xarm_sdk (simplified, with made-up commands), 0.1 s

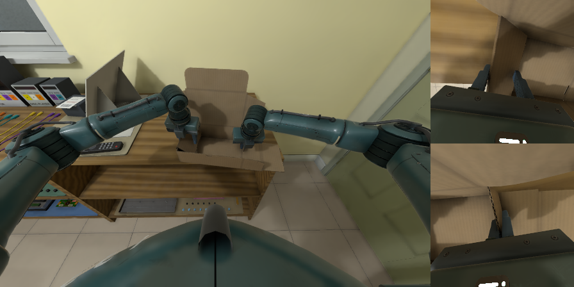R 540 -121 818, 35 0 -94, 1 -100 0, 2. L 533 111 861, 22 -3 -97, -16 -99 -1, 50. Base. Head 0 45. Camera 108 0 1263, 71 0 -71, 0 -100 0
right.set_servo_cartesian([540.3, -120.5, 817.7, 179.9, -20.7, 0.4])
right.set_gripper_position(18)
left.set_servo_cartesian([532.7, 110.9, 861.3, -179.5, -12.9, -9.1])
left.set_gripper_position(383)
base.move(0.0, 0.0, 0.0)
head.move(0.0, 45.1)

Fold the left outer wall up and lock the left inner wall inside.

right.set_servo_cartesian([538.4, -121.9, 800.7, 179.7, -19.7, 0.3])
right.set_gripper_position(2)
left.set_servo_cartesian([521.2, 112.5, 860.6, -179.7, -0.8, -7.6])
left.set_gripper_position(571)
base.move(0.1, 0.0, 0.0)
